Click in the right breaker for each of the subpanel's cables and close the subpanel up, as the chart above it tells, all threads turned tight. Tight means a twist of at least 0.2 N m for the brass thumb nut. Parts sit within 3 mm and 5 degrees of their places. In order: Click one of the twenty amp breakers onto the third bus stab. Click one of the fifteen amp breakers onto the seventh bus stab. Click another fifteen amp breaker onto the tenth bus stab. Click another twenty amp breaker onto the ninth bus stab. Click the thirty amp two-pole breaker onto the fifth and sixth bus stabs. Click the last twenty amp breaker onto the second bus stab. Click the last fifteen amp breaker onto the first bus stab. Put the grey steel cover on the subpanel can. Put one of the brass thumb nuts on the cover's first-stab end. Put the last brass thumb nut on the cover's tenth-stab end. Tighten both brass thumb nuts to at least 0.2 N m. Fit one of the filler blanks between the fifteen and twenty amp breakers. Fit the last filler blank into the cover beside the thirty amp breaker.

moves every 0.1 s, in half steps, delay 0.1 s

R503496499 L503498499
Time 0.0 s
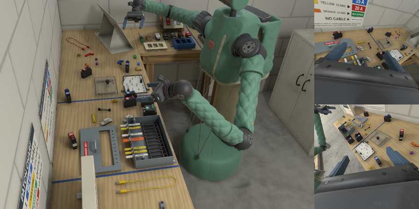C537 R468713743483548414406517529110e542734888 L493713555418539541541490591110e628778549

R503492499 L503492499
R504480500e492474499 L504480500e495484502
R504464500e494458500 L504466500e495468502
R504450500e492446499 L504450500e495456502
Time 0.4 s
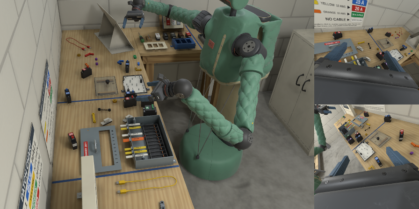C537 R468710743483548414406518529110e542733888 L493711555418539541541490591110e627777549

R504442500e488442497 L504442500e490450498
R503446499e488444497 L503446499e490452498
R503454499e490448498 L503454499e493458501
R503458499e494450500 L503460499e494462504
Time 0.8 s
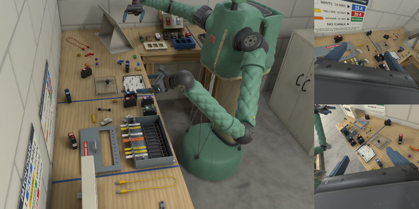C537 R468700743483548414406518529110e541723888 L493700555418539541541490591110e627767549

R504456500e494450500 L503458499e495460502
R504454500e492450499 L503456499e495458502
R504454500e492448499 L504454500e495458502
R503456499e494448500 L504458500e494460504
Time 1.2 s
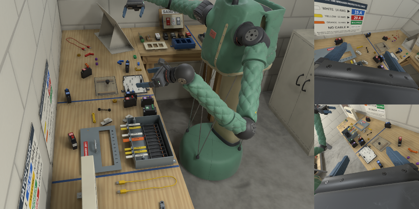C537 R468691743483548414406518529110e541715888 L493691555418539541541490591110e627758549

R503466499e497450501 L504468500e500464506
L503484499
hold
hold
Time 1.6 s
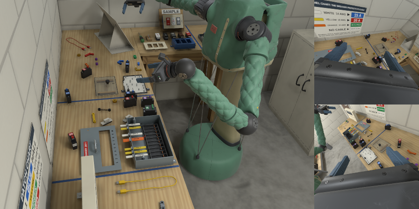C537 R468686743483548414406518529110e542707888 L493687555418539541541490591110e628751549

L503494499
hold
hold
B503505501
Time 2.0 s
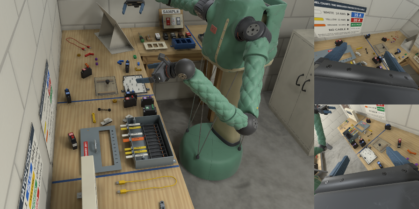C537 R468686743483548414406518529110e542707888 L493686555418539541541490591110e628751549

B508514503
B514524505
B519534506
B524543508
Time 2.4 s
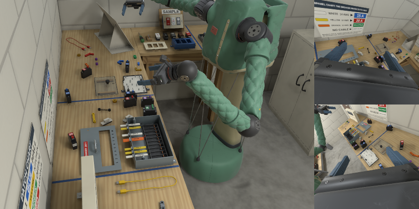C537 R468686731484548414405518527110e539706876 L495686544417539540540490591110e630752539

B528550510
B531555511
R504496506 B532559511
B533560512
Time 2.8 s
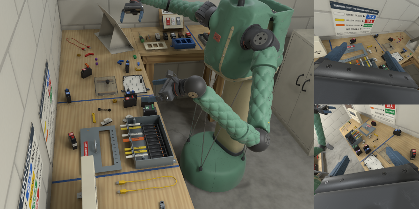C537 R468686699486548413405518525110e536707848 L501687513416539538537490592110e636751513

B532558512
B531556512
B529552510
B525544509
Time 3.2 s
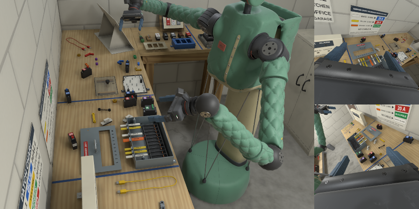C537 R469686671489548413404518522110e533708825 L507686486415539535534490593110e641751493

B519534507
B514525506
B508514503
hold
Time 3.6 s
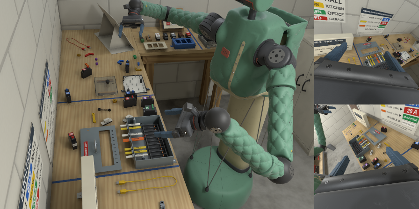C537 R471686652490548413404517520110e532708804 L512687467414539534533489594110e647751474

hold
hold
hold
hold
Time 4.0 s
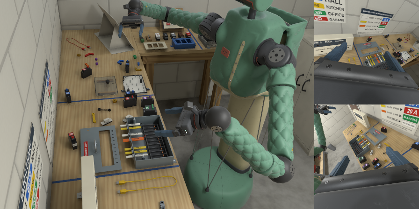C537 R471686653491548413404518520110e531708804 L512686469414539534532490594110e647751474

hold
hold
hold
hold
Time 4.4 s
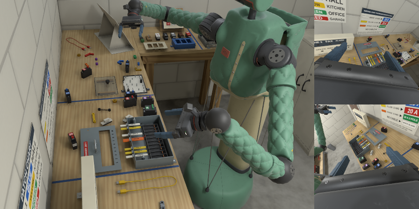C537 R471686652491548413404518520110e531707803 L512687468414539534532490594110e647751474

E492502
E471507
E448513
E438515
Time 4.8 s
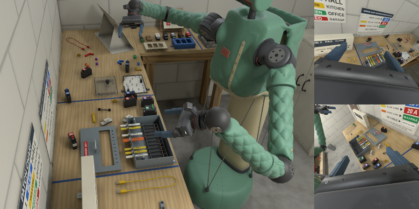C537 R471686653491548413404518520110e531708804 L512686468415539534532490594110e647751474

E451512
L504498499
hold
hold
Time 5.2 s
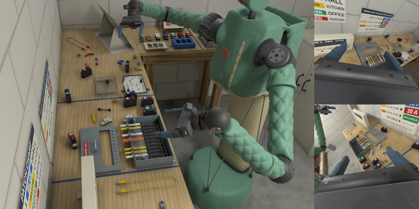C537 R471686653491548413404518520110e531708804 L512687468415539534532490594110e647751474

hold
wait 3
L504496501
L501496504498502500500
L500494508494502499500
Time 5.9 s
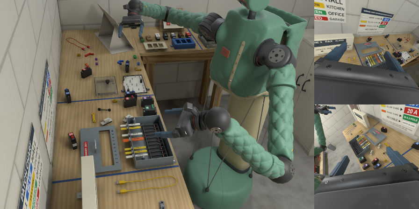C537 R471686653491548413404518520110e531707804 L512686468415540534533490594110e647751474

L499492514490504498500e496480489
L500490520486506497500e500470482
L499490522482506496500e500466480
L498492528479508495500e499462479
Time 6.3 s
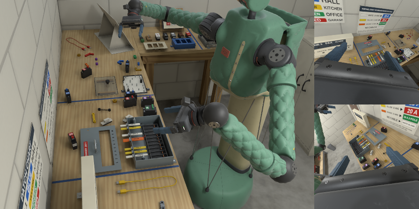C537 R471686653491548413404518520110e531707804 L511685472417544533536496593110e647748472

L499492531475510494500e501456476
L501494531473510494500e506450473
L506498530471510492500e508446471
L508500530469512491500e510440472
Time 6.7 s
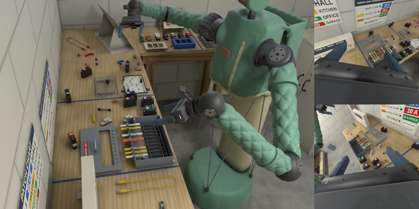C537 R471686653491548413404518520110e531708804 L510685479422555529543514589110e650735465

L512506529467512491500e514436472
L517510524466512488500e519430471
L522516519466512486500e525428473
L528520514464514486500e526426475
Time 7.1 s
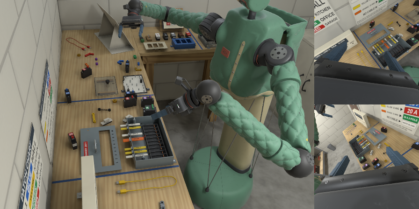C537 R471686653491548413404518520110e531708804 L512687484428566522551529581110e654725461

L533526507465514484500e530426478
L541530501465514484500e535430481
L546532494467512482500e538430484
L554538487467512480500e546428486
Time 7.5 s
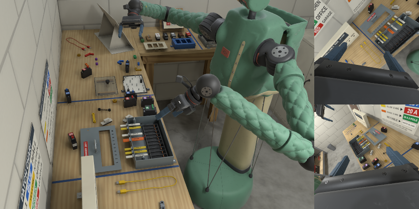C537 R471686653491548413404518520110e531707804 L519693485437577510562542566110e662709456

L561540483467512480500e549434491
L564540477471512481500e550440495
L570540473474510480500e552440497
L574542469476508478500e553446500
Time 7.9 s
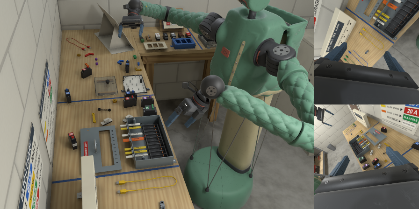C537 R471686653491548413404518520110e531707804 L533703480451587494574545550110e677692453

L578542470478508479500e552454504
L581542469480508479500e556460506
Re492486498 L583542469482508480500e559462509
R504498499 L582538471485506482500e555468510
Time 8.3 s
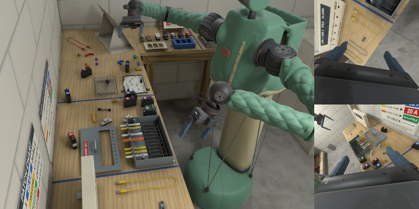C537 R471686653491548413404518520110e531707804 L546711475462591485582541540110e687684454

L582538473487506483500e555476510
Re492486498 L577534478491506484500e548478513
L574536482493506484500e546482514
L569532485493504484500e540486513
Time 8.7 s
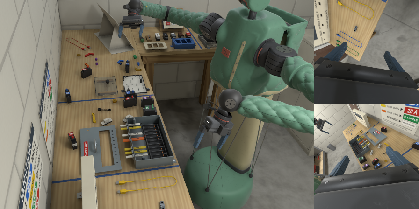C537 R471686652491548413404518520110e531707804 L562719470472594479588534533110e700678457

L564528488495504487500e536490512
L557526490496504489500e534496512
L551522493498504491500e526496512
L544520495498502491500e519496508
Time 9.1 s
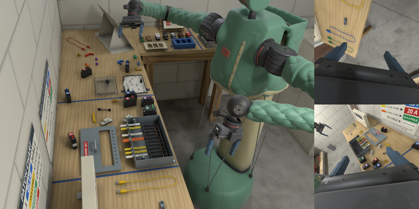C537 R471686652491548413404518520110e531706804 L575726467479595476592527529110e710676460

L533514497499502494500e515500505
L525510499499502496500e509498504
L518508500
L510502500500500498500
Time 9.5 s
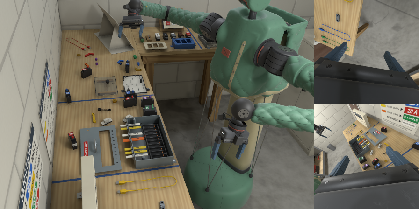C537 R471686652491548413404518520110e531706804 L581729467483595475593524527110e716676463

hold
hold
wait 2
L504496501
L506496501
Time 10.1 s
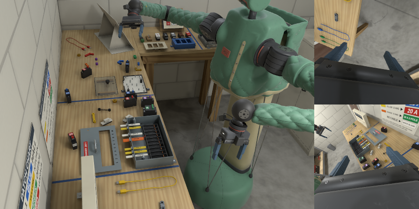C537 R471686652491548413404518520110e531706804 L581729466484596476593523527110e716676463

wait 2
L502496500
hold
R500498502
R492506507501498504500
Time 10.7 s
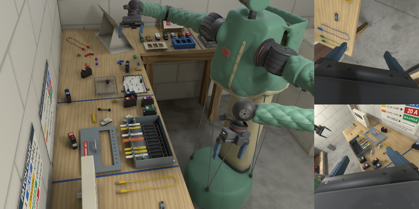C537 R471686652491548413404518520110e531706804 L582729466484596476593523527110e716676463

R479516514504496509500
R459532526511492517500
R441544536518488522500
R429556542524486528500
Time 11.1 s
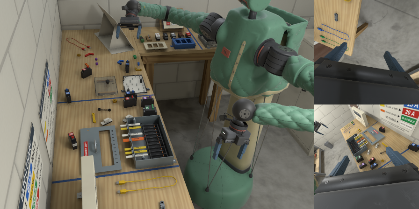C537 R466690655490550414402511518110e531707804 L582729466484596476593523527110e716676463

R424560547532486530500
R422564548541486530500
R421564550546486531492
R423562550551486530500
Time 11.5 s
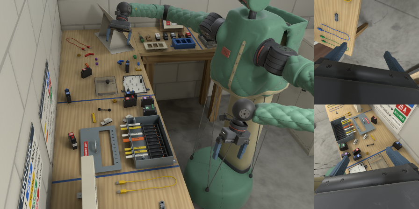C537 R450703664487566426401488507110e528703803 L582729467484596476593523527110e716676463

R420562554555484529484
R421560552557484527500
R423560552558482525493
R420560554558480523500
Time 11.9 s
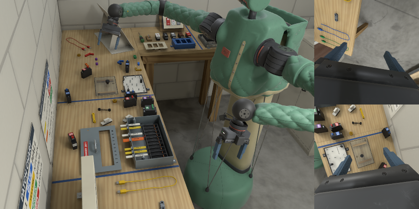C537 R433717675479585452406469487094e520693800 L582729467484596476593523527110e716676463

R420558554557478521496
R423558552550478515500
R425560551546476506500
R428562547538472494500
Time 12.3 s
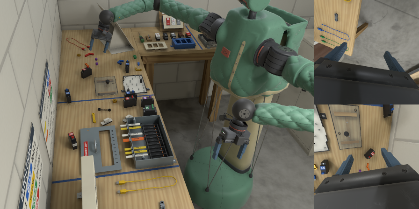C537 R414731687472595486416468457083e508679792 L582729466484596476593523527110e716676463

R433566542530470484500
R440570540518470475500e437428435
R449574536510470472500e435428426
R459570528506472475500e437434422
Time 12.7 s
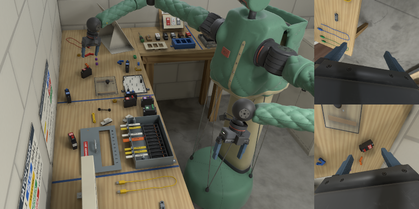C537 R402745695484599499424487437083e500669784 L582729467484596476593523527110e716676463

R471564518502474480500e444452428 L504498501
R485548513501482486500e454464439
R494528507499490494500e471472457
Re482480471
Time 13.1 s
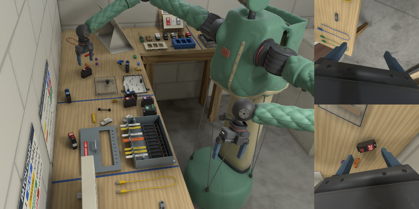C537 R394759700499600500435500424083e490659772 L582729467484596476593523527110e716676463

R504498501500498500500
hold
hold
hold
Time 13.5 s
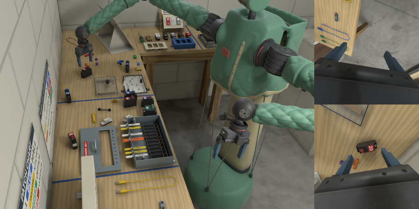C537 R394760700500600500437500423083e489658770 L582729467484596476593523527110e717676463

hold
R504494499
R506492499
hold
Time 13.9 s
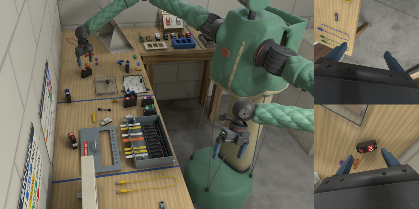C537 R394760700500600500437500423083e489657770 L582729467484596476593523527110e717676463

hold
hold
R502504498
R502512498500500502497
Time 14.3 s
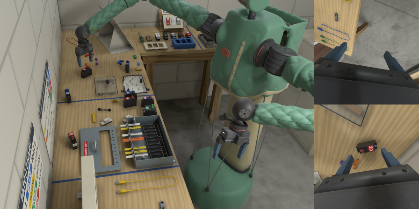C537 R394760700500600500437500423083e489658770 L582729467484596476593523527110e717676463

R502524498
R504534501
R504538501500500500495e477488466
R504534501500502500494e472482459
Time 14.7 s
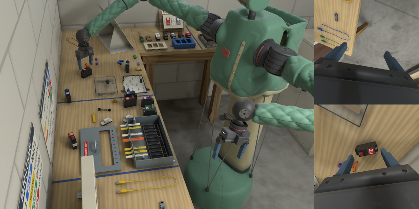C537 R394767700500600500437500423075e488658769 L582729467484596476593523527110e717676463

R502524498
R504514501
R504504501
hold
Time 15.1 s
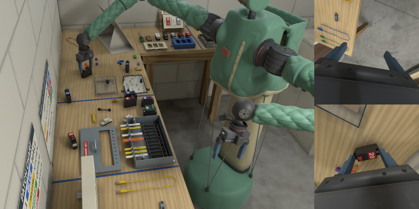C537 R394772700500600500436500423074e486656765 L582729467484596476593523527110e716676463

hold
R502496500500500500473
hold
hold
hold
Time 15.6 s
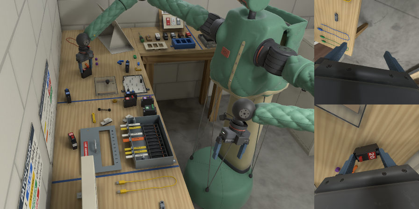C537 R394772699500600500436500423055e485656765 L582729467484596476593523527110e717676463

hold
hold
R504488501
R504476501
R504456501
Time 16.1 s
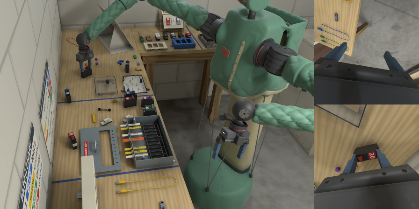C537 R394771700500600500436500423055e486656766 L582729467484596476593523527110e717676463

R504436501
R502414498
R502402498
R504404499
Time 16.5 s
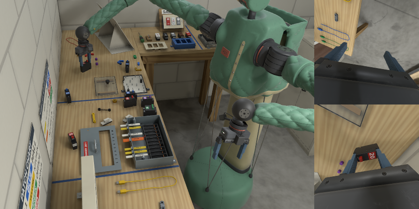C537 R394755699500600500436499423055e490653770 L582729467484596476593523527110e717676463

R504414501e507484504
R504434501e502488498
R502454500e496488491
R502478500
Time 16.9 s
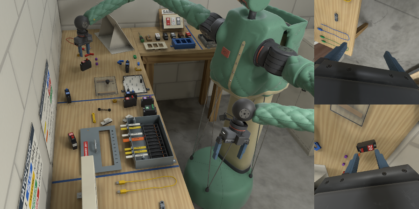C537 R394742699500600500436500423047e493651772 L582729467484596476593523527110e716676463

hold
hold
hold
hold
